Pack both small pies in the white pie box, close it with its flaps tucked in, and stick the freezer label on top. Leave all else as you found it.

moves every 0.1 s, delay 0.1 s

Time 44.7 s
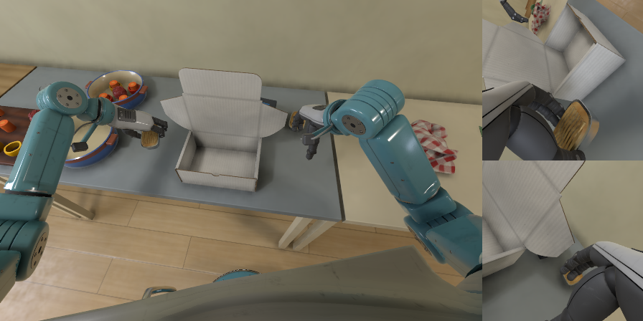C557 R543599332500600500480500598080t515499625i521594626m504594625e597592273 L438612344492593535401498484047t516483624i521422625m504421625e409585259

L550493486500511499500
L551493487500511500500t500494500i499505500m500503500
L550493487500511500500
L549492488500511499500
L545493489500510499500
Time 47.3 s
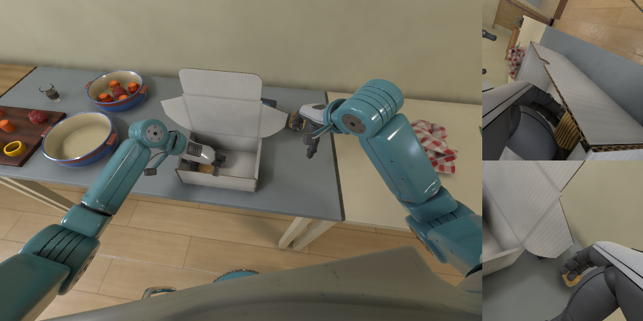C557 R544601335501600501476499597080t515499625i521594626m504594625e598591274 L475633335503593536401498512046t515483625i521422626m504421626e425593259

R512513537502484497500 Lt500502500i500498500m500498500
R513515540503482497500 Lt500502500i500497500m500497500
R512514538503482497500 L500499500t500506500i500494500m500495500
R509513535503482497500 L500493500t500510500i500491500m500492500
R506512532503482497500 L500485501499500500500
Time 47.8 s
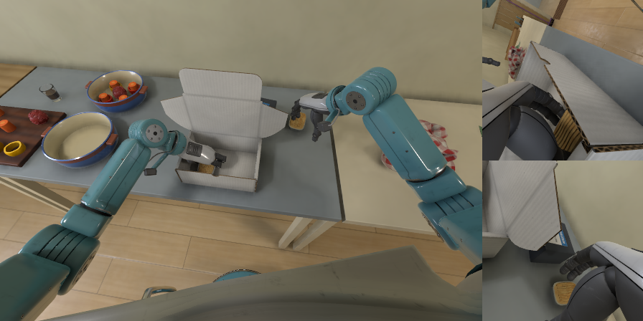C557 R550608355506600505447498585080t515499625i521594626m504594625e602585279 L475632335503593536401498512059t515489625i521416626m504415626e425593259

R506511530503482496500 L500473501e500496506
R506511529502481496500 L500462500
R505510528502481496500 L500455500500499500500
R505509527503482497500 L498456501500498499500
R505510526503482497500 L494466502500494496500
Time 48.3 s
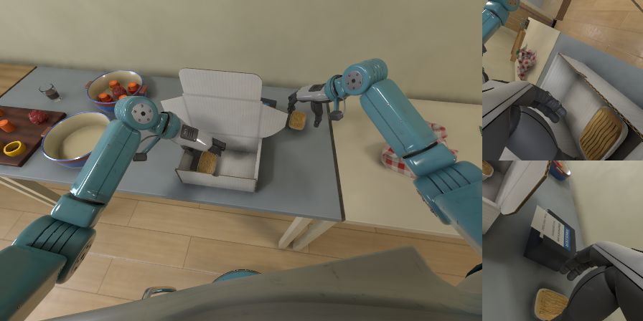C557 R552614371509599512422500562080t515499625i521594626m504594625e598580289 L475613335503593536401499510068t515495625i521412626m504412626e423589263

R505510525502482496500 L490478503500490493500
R504509524502482496500 L487488503500488491500
R504509523502483496500 L486494504501487491500
R504507518502486497500 L488497503501488493500
R503505512502491498500 L492498502500492495500
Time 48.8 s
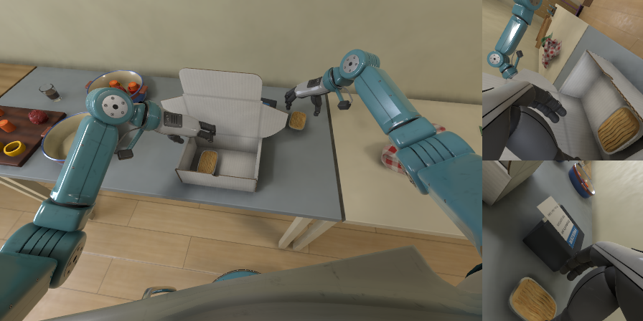C557 R555618383510598518406503535080t515499625i521594626m504594625e589572300 L469606337508592538401513490068t515495625i521412626m504412626e420591258

R502502506501495499500 L496499501500496497500
hold
R500500500
hold
R500502500t500501500i500498500m500497500
R500511500t500503500i500496500m500495500
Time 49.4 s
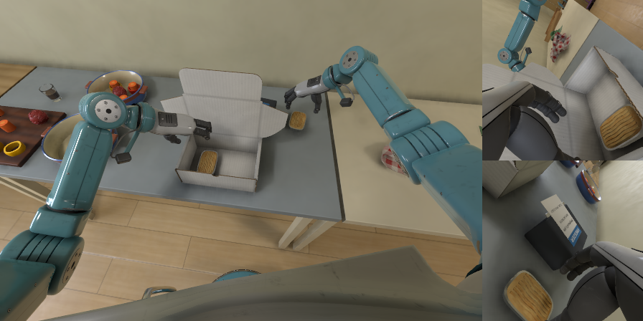C557 R555619385510598520405504531080t515499625i521594626m504594625e587571302 L468606337509592538402515486068t515495625i521412626m504412626e420592257

R500522500500501500500
R500530500t500503500i500496500m500495500
R499531500501501500500t500503500i500496500m500495500
R499525500t500503500i500496500m500495500
R500516500t500503500i500496500m500495500
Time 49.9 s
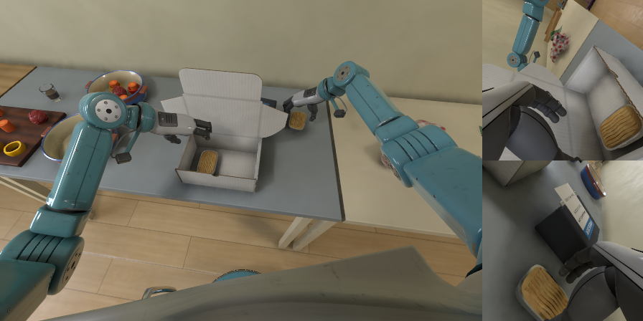C557 R555632385510597520405504532069t515503625i521588626m504587625e583574301 L468606337509592538402515486068t515495625i521412626m504412626e420592257

R500507500t500503500i500496500m500495500
R500502500t500503500i500496500m500495500
Rt500503500i500496500m500495500
Rt500503500i500495500m500495500
Rt500504500i500495500m500495500
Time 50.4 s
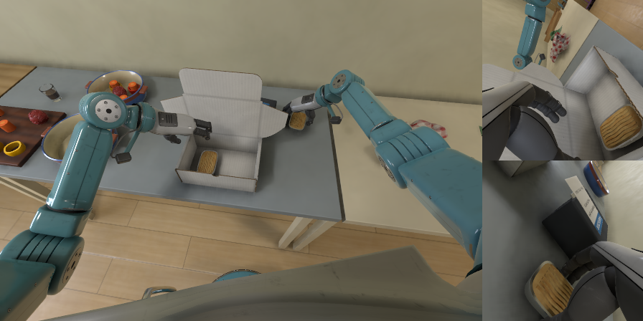C557 R555635385511597520405503532058t515508625i521582626m504580626e582574301 L468606337509592538402515486068t515495625i521412626m504412626e420592257

Ri500495500m500495500
Rt500499500i500495500m500500499
Ri500495500
Rt499500500i500499500m500499500
R500499500t500506500i500498500m500497500
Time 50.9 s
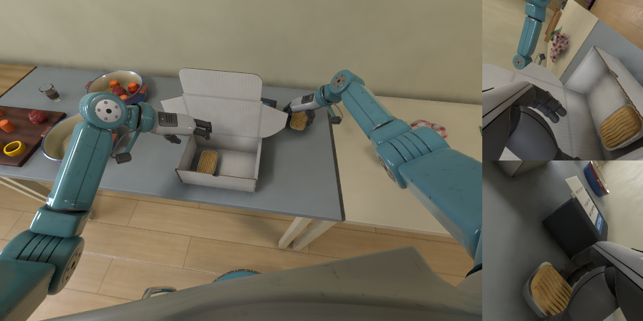C557 R555635385511597520405504532054t515507625i521575626m504577625e582574301 L468606337509592538402515486068t515495625i521412626m504412626e420592257

R500497500t500509499i500497499m500496500 L498500500500498499500
R500491500 L494499501500494496500
R500483499i500495499m500496499 L490497502501490493500
R500477494499499500500 L487496503501487491500
R499475485499498500500t500506500 L485496503501485490500
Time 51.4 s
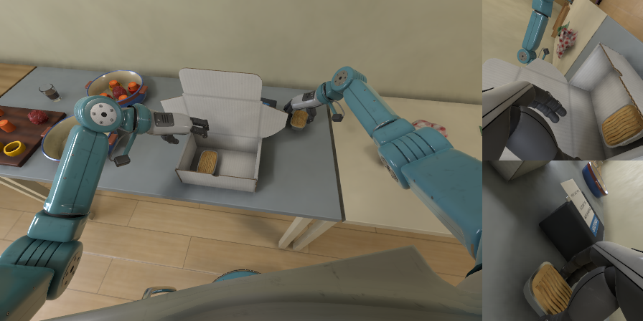C557 R555630384511597520405504532049t516511624i521575625m504576625e585574300 L465605338511591540405522476068t515495625i521412626m504412626e419594253

R499480471500496500500 L484497503501485490500
R498488458500494500500 L484497503501485490500
R497493450499493500500 L485496503501484490500e507510484
R497494448499493500500 L485497503501484490500e509510484
R497494447500493500500t500507500i500495500m500496500 L485497503501485490500e509509485
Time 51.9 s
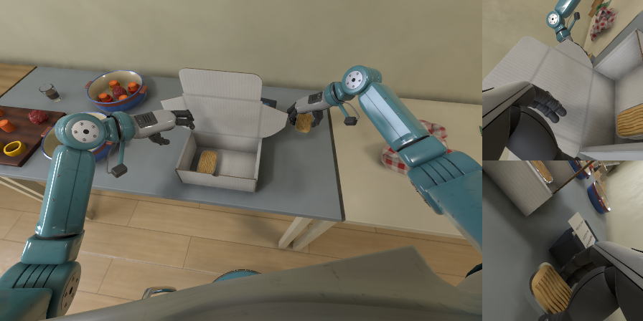C557 R554622365510597521403505523047t516512624i521574625m504575625e602580285 L457603340516588545422539452068t515495625i521412626m504412626e421599244

R495494448500493501500 L485497503501485490500
R490493451499494501500 L485496503501484489500
R483491457499495501500 L485496504500484489500
R471488465 L485497504500484490500e506505489
R461487473 L486497503501485490500e501504488
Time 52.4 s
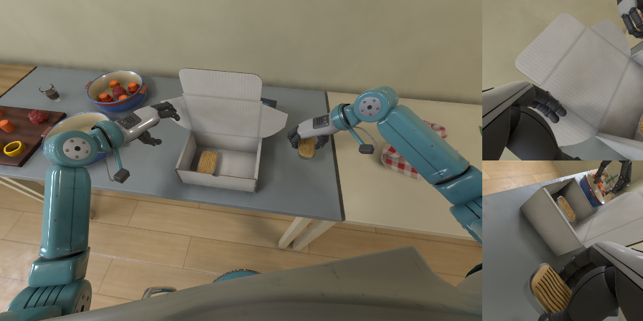C557 R548618339507597522401504513045t516513625i521573626m504573625e611581273 L449601342519584551448553433068t515495625i521412626m504412626e426603237

R455486479 L485496503501485490500e499503488
R453486485 L485496503501484490500e501503490
R451488492 L485497503501484490500e504503491
R449490499500499500500 L485497503501485490500e507503492
R447491503 L485496504501485490500e509503494
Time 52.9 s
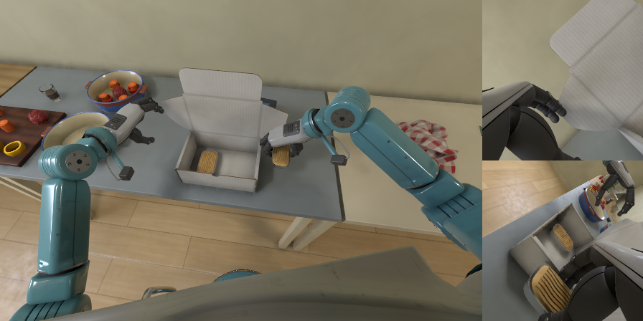C557 R524611330507597521401504513045t516513625i521572626m504573625e596587282 L441599343518579558480561424068t515495625i521412626m504412626e427605232

R448492505 L486497504501485490500e511503496
R454494504 L486496503501485490500e513504497
R462495504 L487496503501486490500e514503498
R476496502 L490498502500489493500e511502499
R488497501 L494499501500492496500e507501500
